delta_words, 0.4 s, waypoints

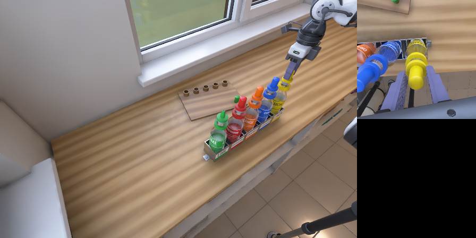R 393 416 562, -1 100 0, 74 0 67, 32. Base. Camera 661, -3 76 65, 100 4 0

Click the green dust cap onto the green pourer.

R left 10 up 25 away 7 tipnear 1 tipright 1 B500500500
